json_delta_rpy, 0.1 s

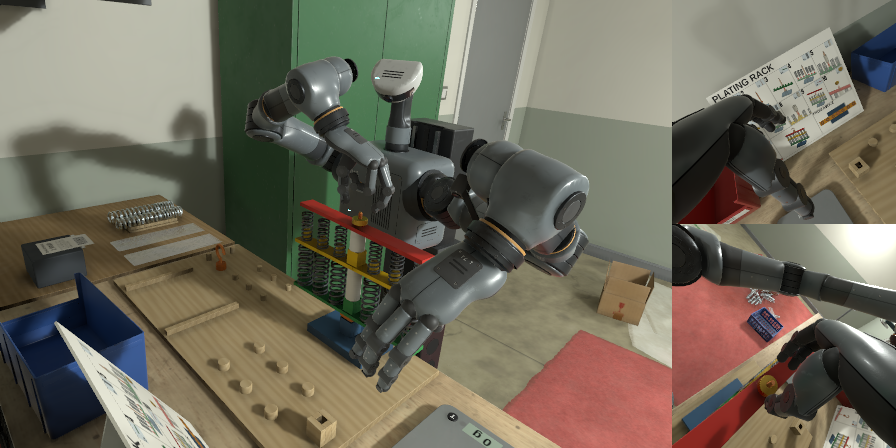R 377 239 1226, -1 0 -100, -45 89 0, 46, tips 17 16 124, 26 78 125, 6 78 125, -13 41 67. L 560 533 1174, 0 -26 -97, -100 1 0, 96, tips 17 13 122, 29 -106 123, 6 -107 125, -18 -107 121. Camera 898 809 1486, -59 -72 -38, -79 61 6

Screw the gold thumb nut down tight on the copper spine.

{"right": {"position": {"x": -0.5, "y": -0.5, "z": -1.7}, "grip": 0.46, "thumb": {"thumb_x": -0.8, "thumb_y": 3.1, "thumb_z": 0.1}, "index": {"index_x": -0.4, "index_y": -3.0, "index_z": 0.0}, "middle": {"middle_x": 0.0, "middle_y": -2.8, "middle_z": -0.5}}}
